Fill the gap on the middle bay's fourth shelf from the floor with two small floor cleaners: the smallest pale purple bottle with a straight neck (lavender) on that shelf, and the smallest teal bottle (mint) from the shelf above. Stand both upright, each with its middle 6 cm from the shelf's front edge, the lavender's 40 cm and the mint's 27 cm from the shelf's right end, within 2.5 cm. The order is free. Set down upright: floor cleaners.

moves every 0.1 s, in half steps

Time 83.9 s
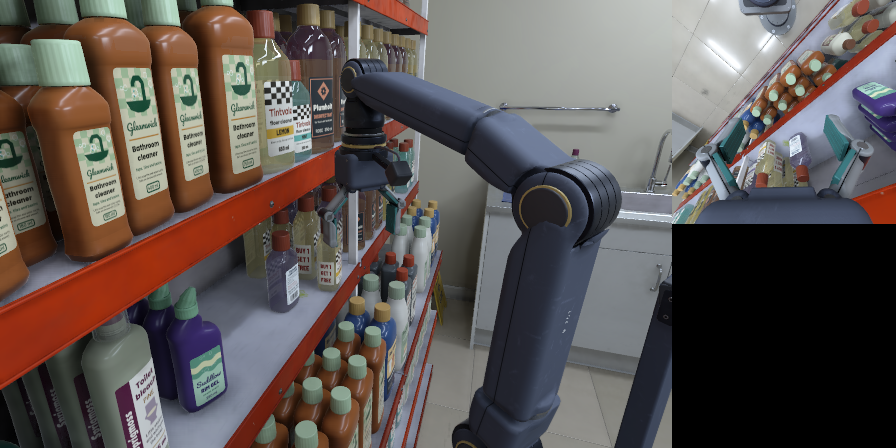C520 R510561397500600500411500454096e552529341

hold
R497502506504498503500
R494506513508494503494
R490510523515488506500
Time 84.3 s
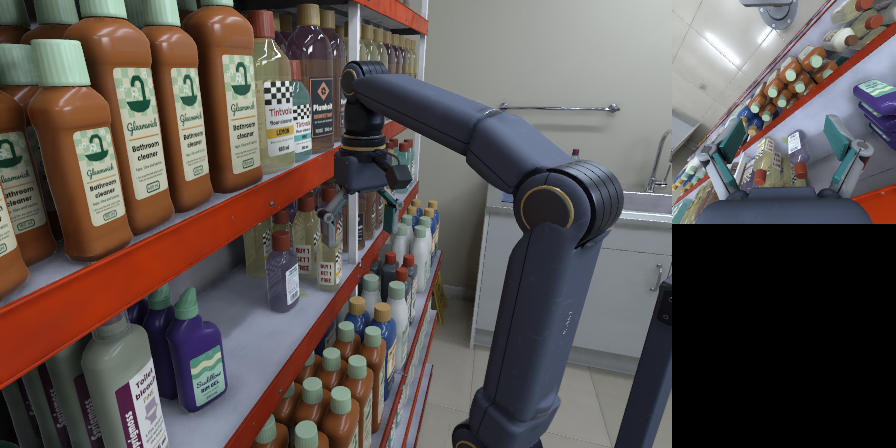C520 R509561399498600504413500451096e553529340

R485514534522484513490
R482516540524482516500
R481516544526480518493
R481516544525480520500
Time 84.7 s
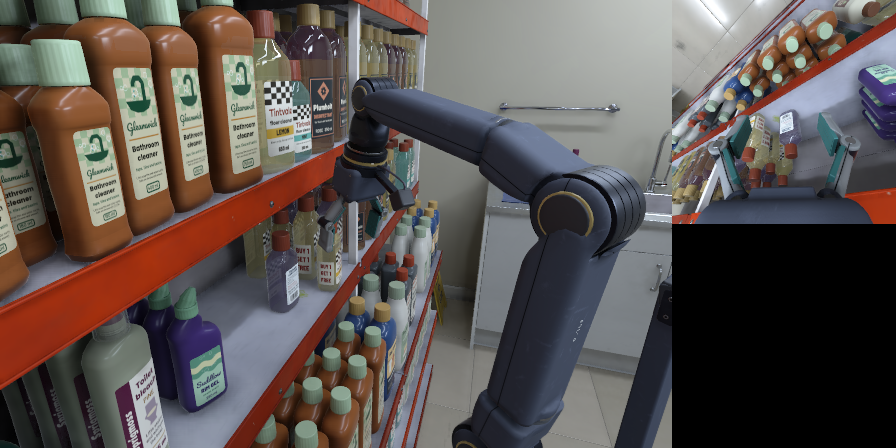C520 R505565408483596521421500439083e555530337

R479516543525480520495
R479516543525480520500
R480516541525480522495
R480516541523480524500
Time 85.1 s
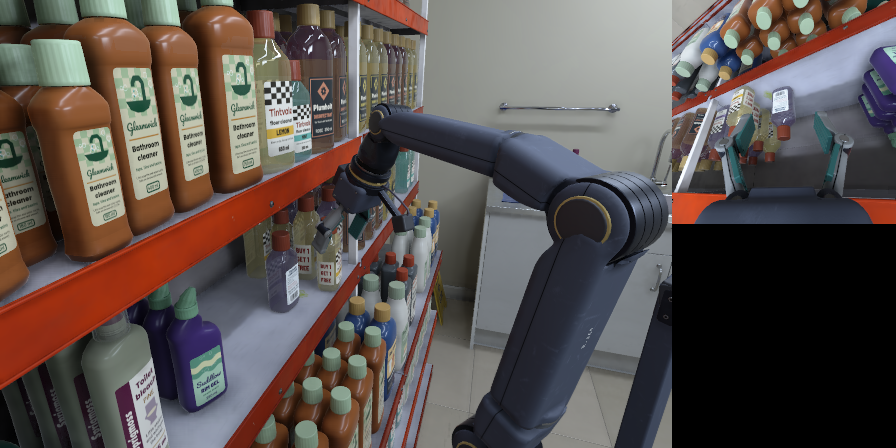C520 R500569417464587534431500427075e558531335

R481516544523480524495
R480516541521478523500
R478516541520478525494
R480516541518480527500
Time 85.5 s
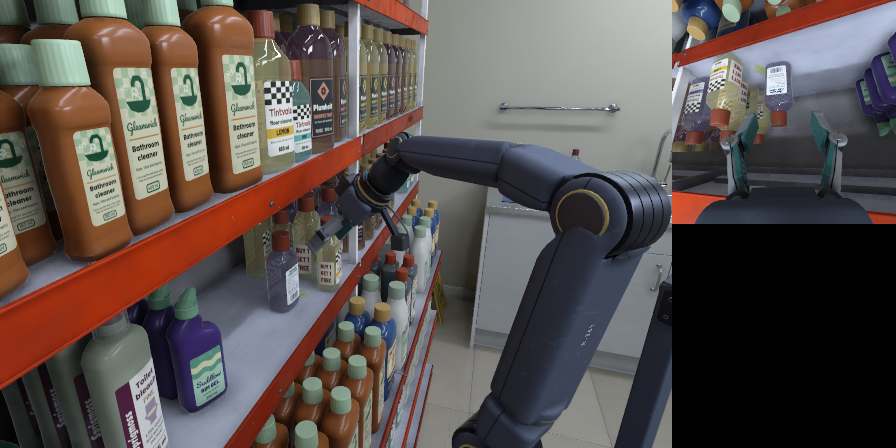C520 R496573427443572538444500417066e560531337

R480516541518480527495
R480516541516480527500
R482516540514480528496
R482514538514482526500
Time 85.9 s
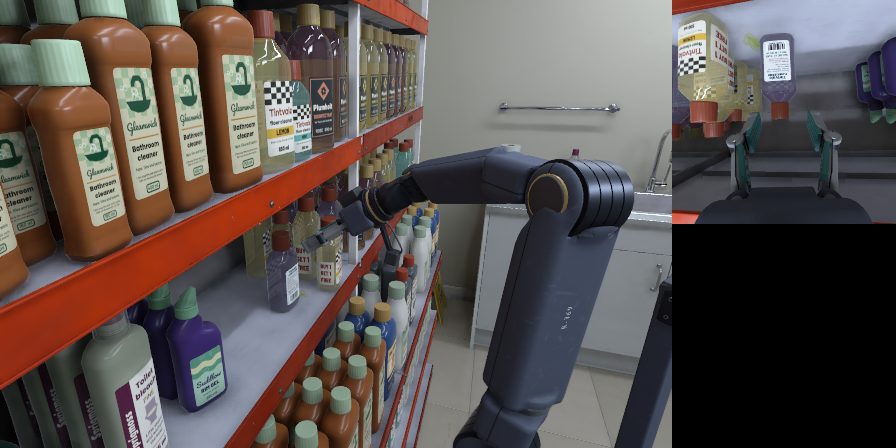C520 R492576435426557536456499410059e557530345

R485512532513484522500
R488508525509488518500
R491504517506492513500
R497502510503496507500
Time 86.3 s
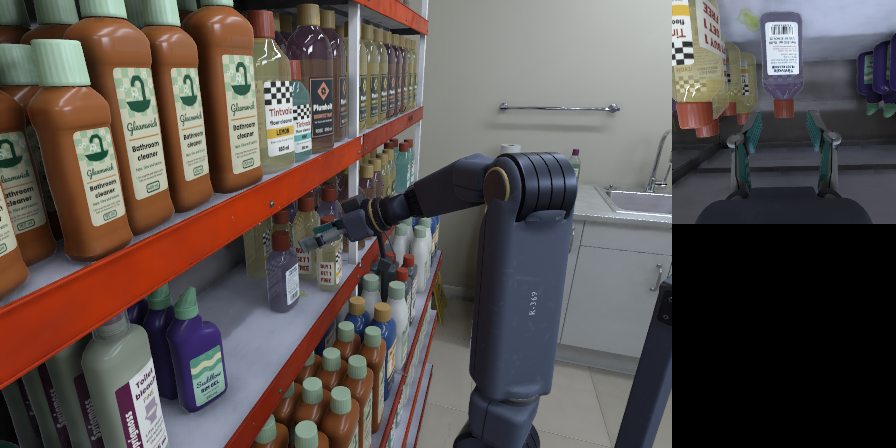C520 R489578441415543532465500406059e549529353

hold
hold
R496500501
R485506506
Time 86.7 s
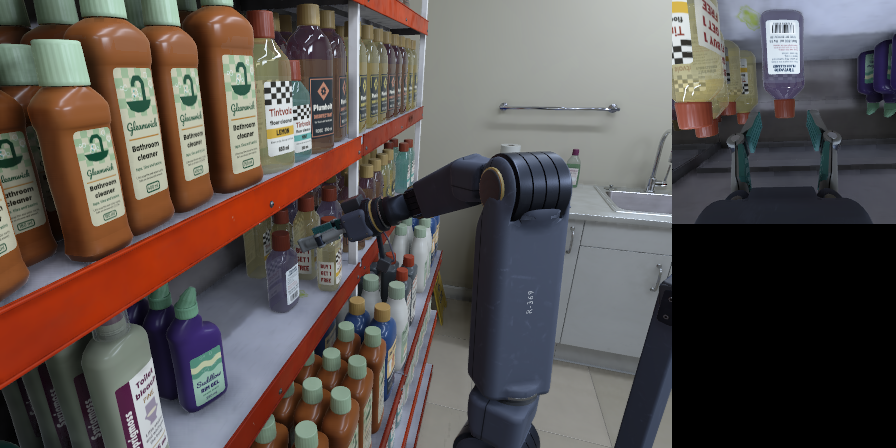C520 R488578441415542531465500406059e549529354

R470512512
R455512515
R449510519
R453508519
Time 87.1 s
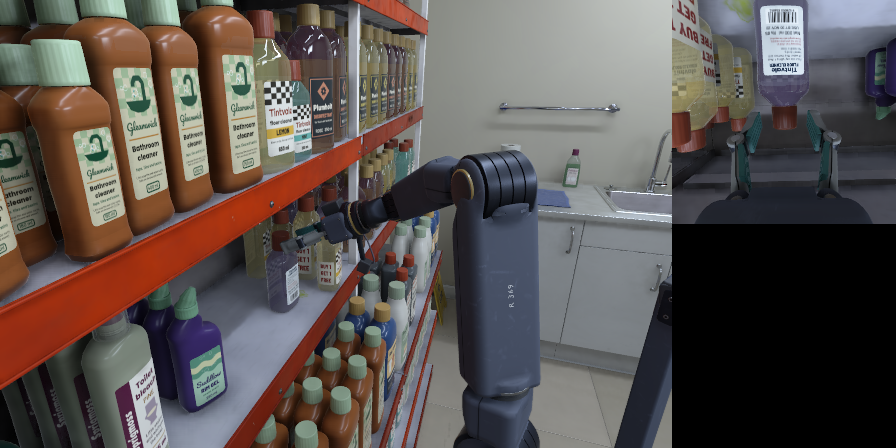C520 R480581444415542531465500406059e542530358

R459504516500500500474
R468502511
R478502509
R489500504
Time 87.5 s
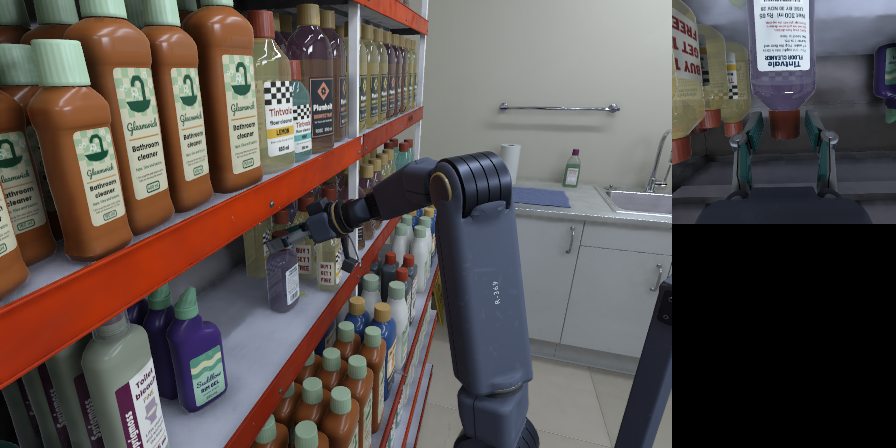C520 R472581447415543531465500406051e537531361

hold
R500500500
R500500500500500500486
hold
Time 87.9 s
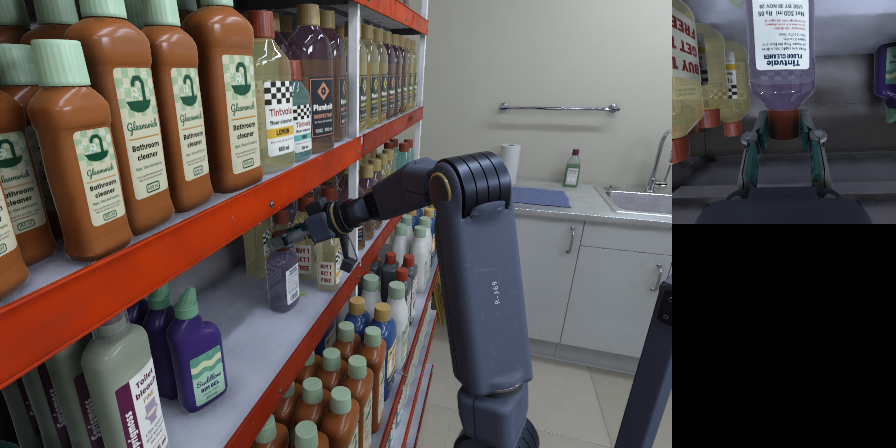C520 R472581447415543531465500406036e537531361

hold
hold
hold
R500496500
R500492500
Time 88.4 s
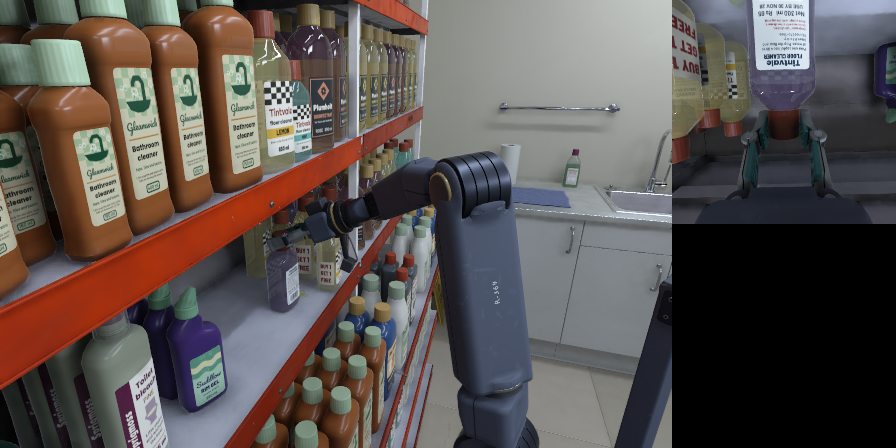C520 R472581447415543531465500406036e537531361

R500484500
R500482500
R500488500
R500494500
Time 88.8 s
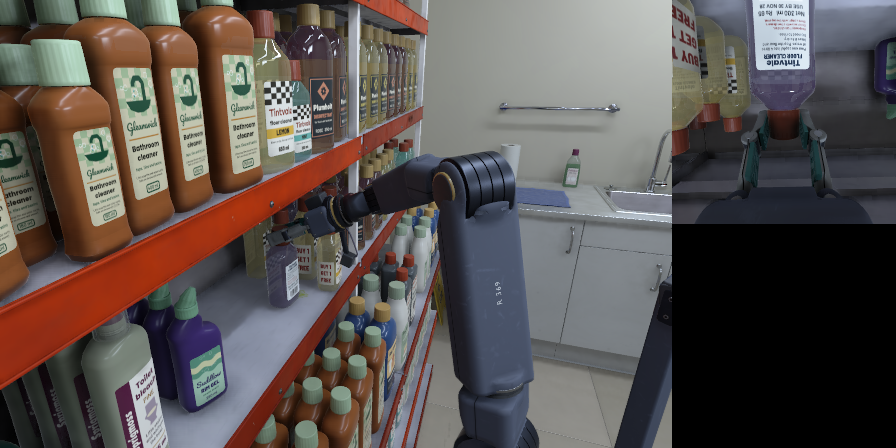C520 R472578447415543531465500406036e538531361

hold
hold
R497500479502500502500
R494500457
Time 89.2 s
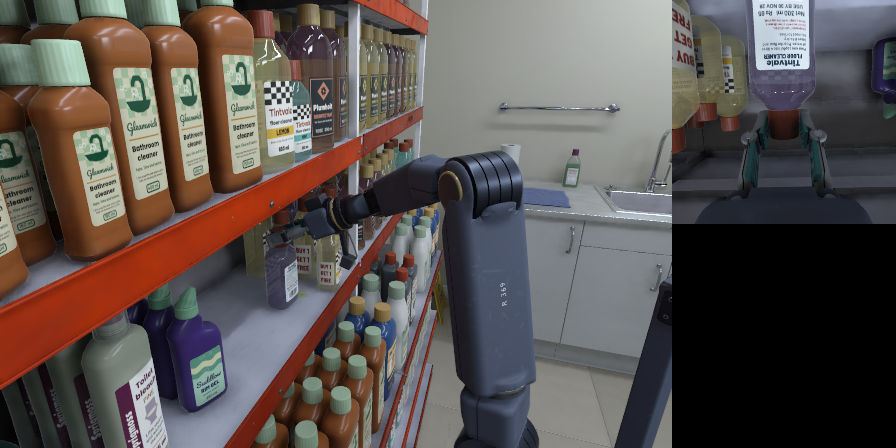C520 R471579444415542532465500406036e539531360

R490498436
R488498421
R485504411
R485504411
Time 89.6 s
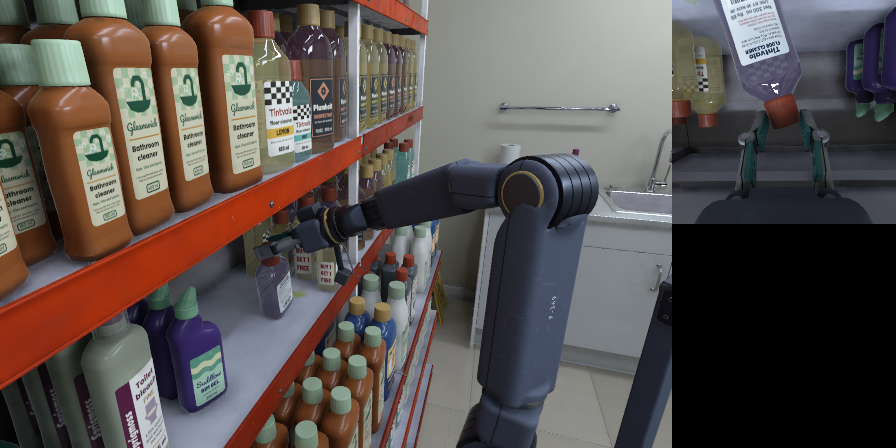C520 R469578427415541533465501406041e552529350

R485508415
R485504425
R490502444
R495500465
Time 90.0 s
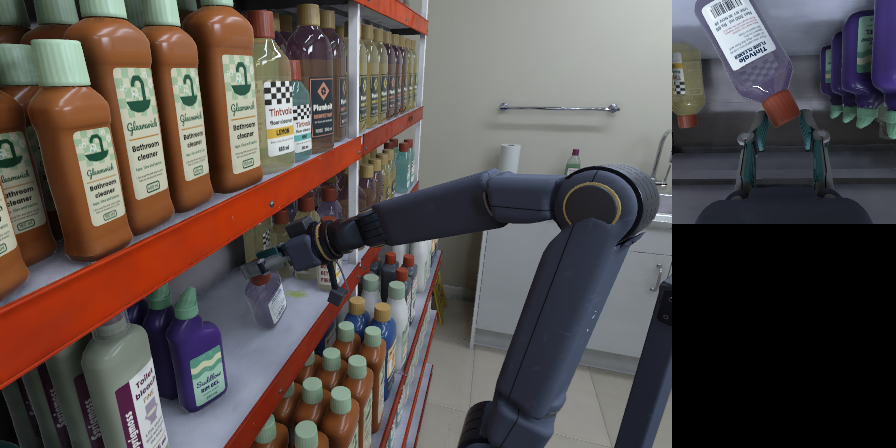C520 R467578412415541532465501406042e563530343

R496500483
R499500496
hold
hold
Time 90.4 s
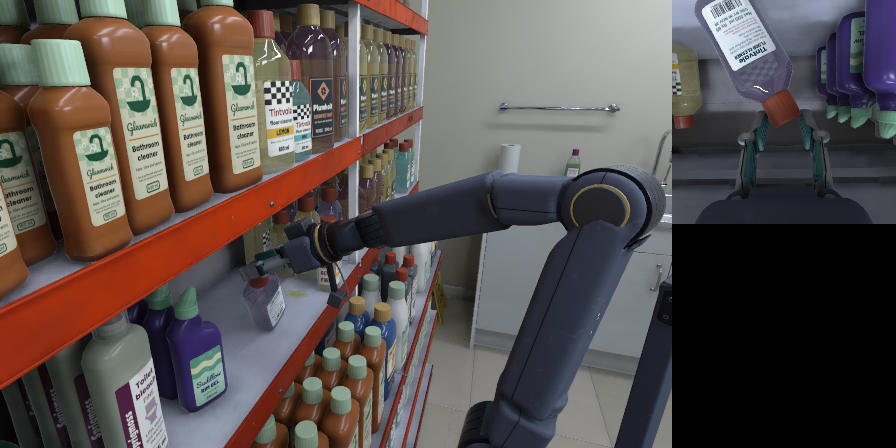C520 R466578411415542532465501406041e564531342

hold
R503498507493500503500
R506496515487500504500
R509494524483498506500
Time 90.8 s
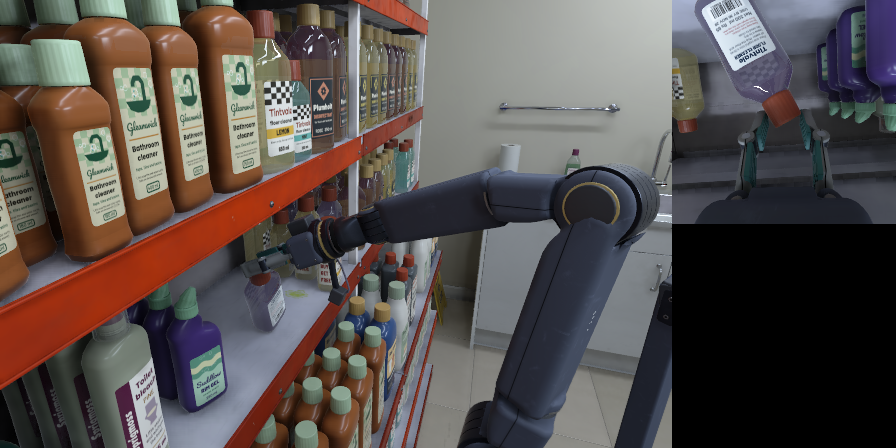C520 R467578413414542529466494406041e563530343

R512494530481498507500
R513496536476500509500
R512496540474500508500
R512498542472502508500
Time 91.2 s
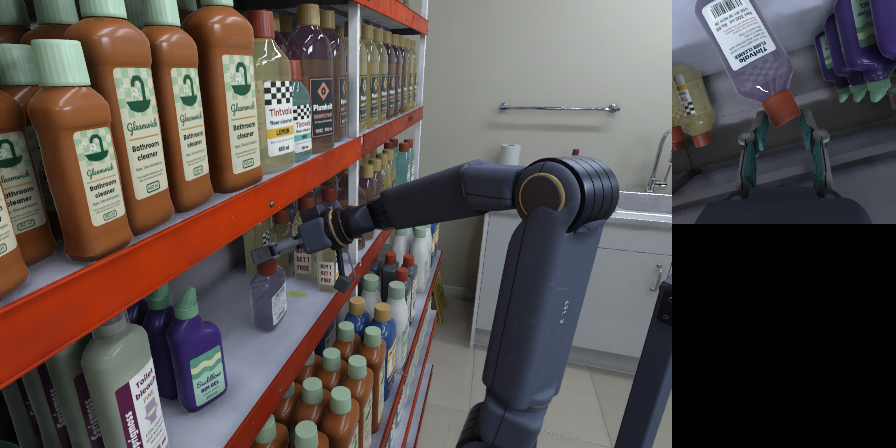C520 R470577422411541520468474409041e556529347

R510502542473502506500
R504504539473502502500
R501504536476502498500
R495504532478504497500
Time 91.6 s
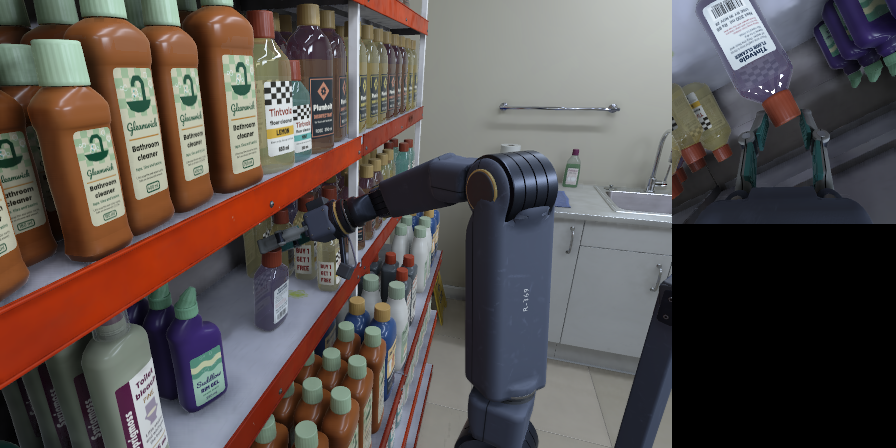C520 R471577430411543513467456417041e545530355

R492504525484504496500
R496502514492502497500
hold
hold
hold
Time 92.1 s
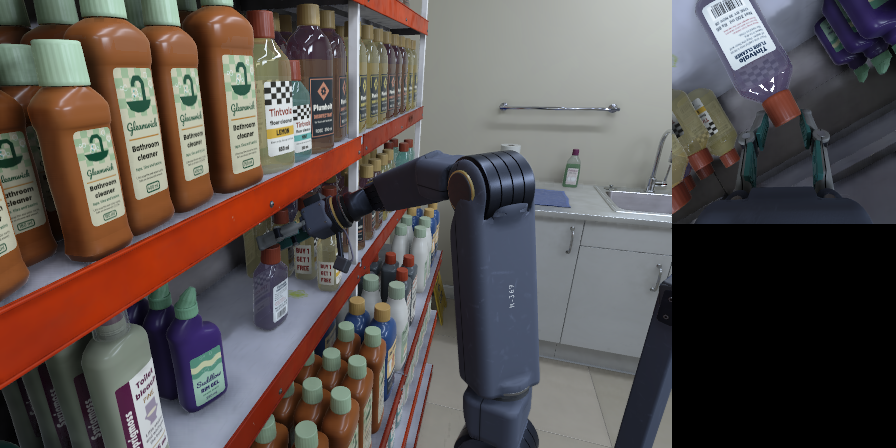C520 R470577433412545511465452420041e541530358

R500498500500500500500
hold
hold
hold
R500500500500500500519
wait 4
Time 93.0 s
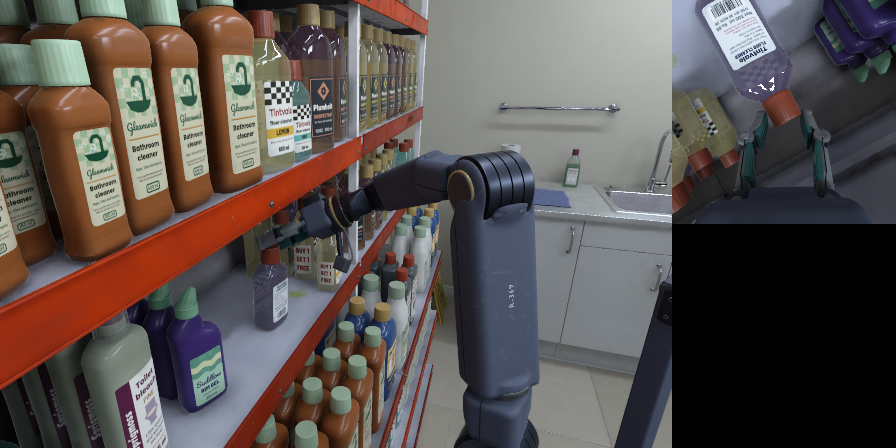C520 R470577433412546511465452420045e541530358

hold
hold
hold
R500502500504500501500
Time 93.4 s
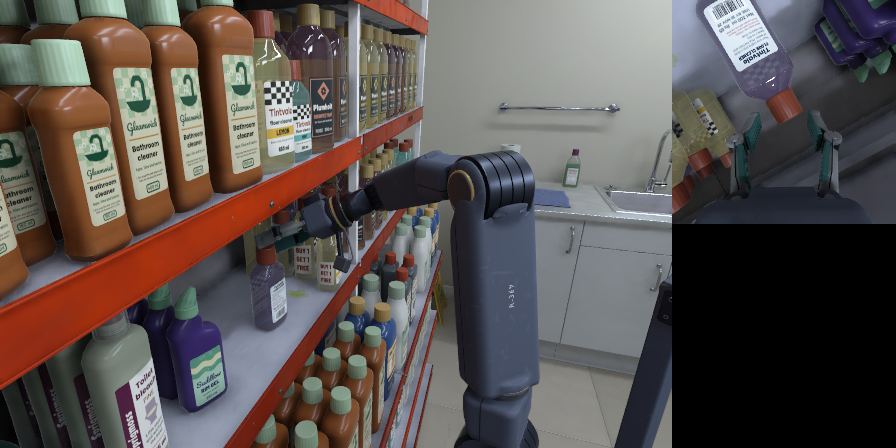C520 R470577433412545512465452420060e541530358

R498506498512498500500
R494508497521498497500
R494510497527496496500
R494510497531496495500
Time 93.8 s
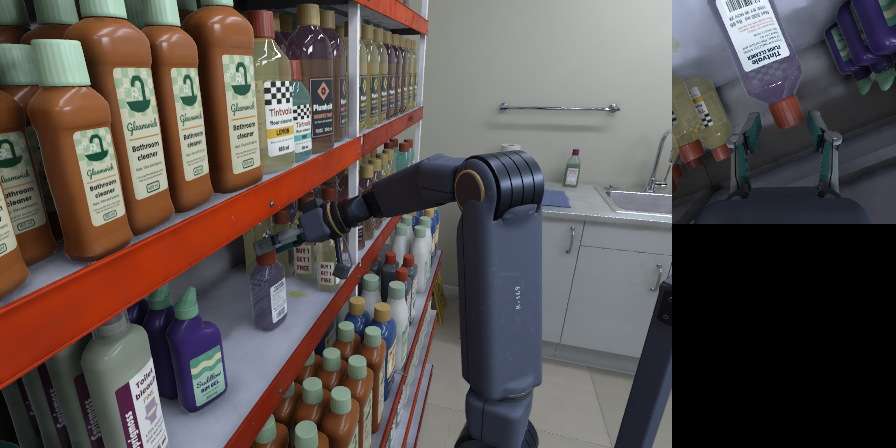C520 R469579432412545516466465413060e543530356

R492508497533496495500
R492510497533494495500
R494508497531496497500
R494506497527496496500
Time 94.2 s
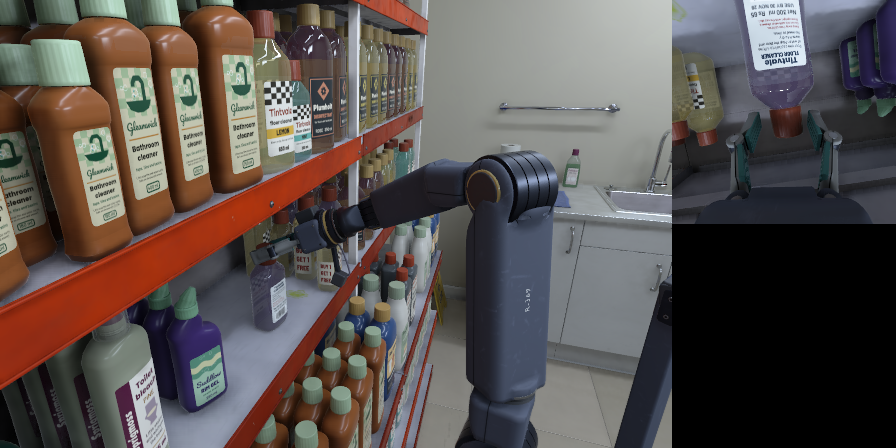C520 R467581431413542525469491406060e545530354

R496506497521496497500
R498504498514498498500
hold
hold
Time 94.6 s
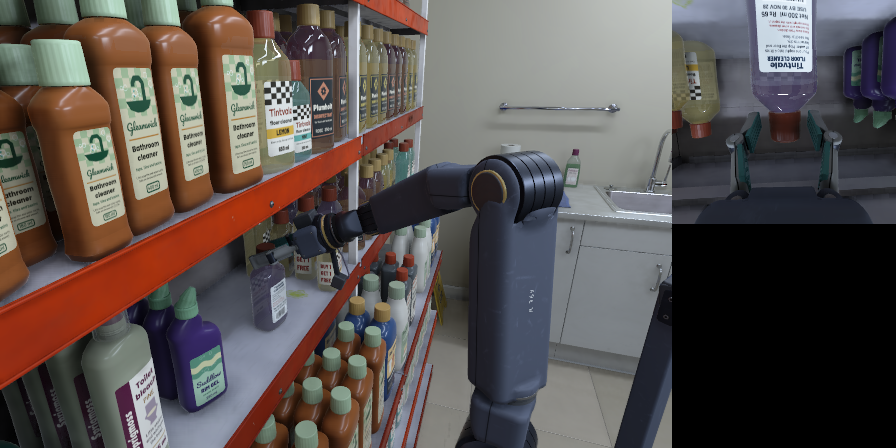C520 R467582431413541527470500405060e546529353

R498500500500500500473
R498500498500500500464
R498500498
hold
hold
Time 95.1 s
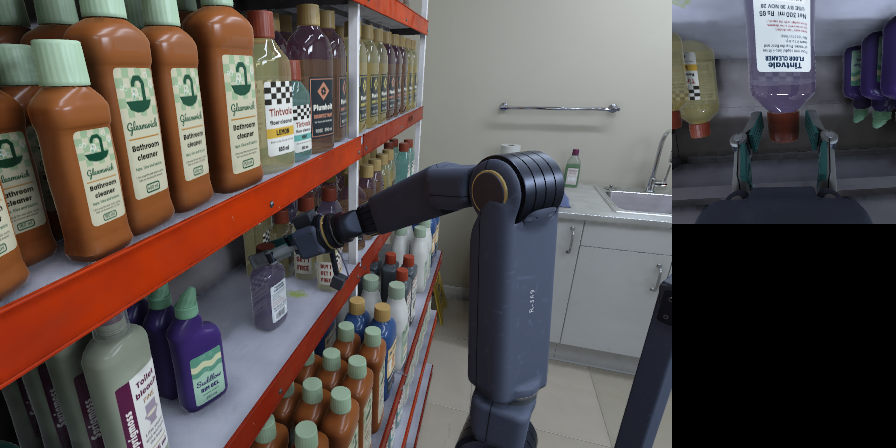C520 R467582431413541527470500405051e546529353

hold
hold
hold
hold
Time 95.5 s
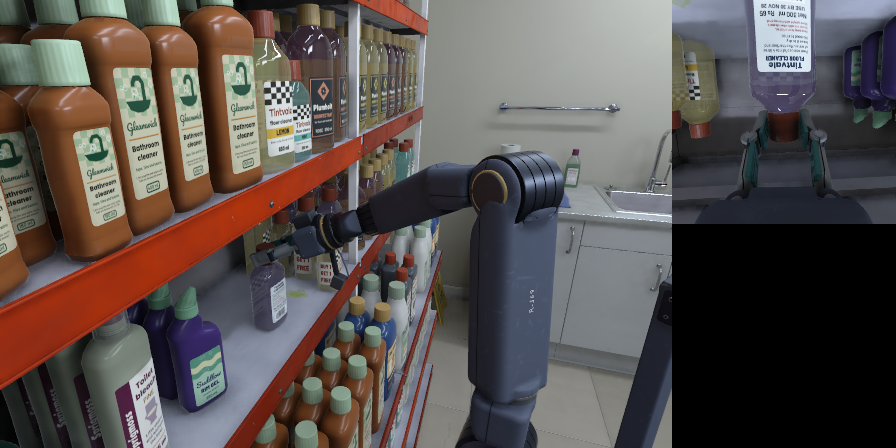C520 R467582431413541528470500405036e546529353

hold
R500496500
R500490500
R500484500
